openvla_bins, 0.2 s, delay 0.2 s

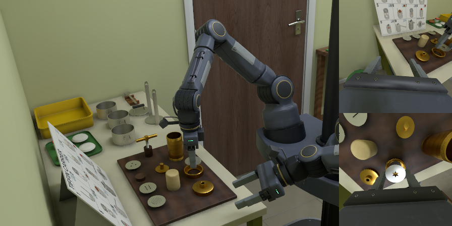R 81 159 1307, 11 90 43, 3 -44 90, 56. L 195 228 1069, -84 45 30, 8 -44 89, 82. Base. Camera 786, -10 -90 -43

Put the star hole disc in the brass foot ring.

129 135 131 128 128 128 121 128 128 128 128 128 128 190 128 128 128
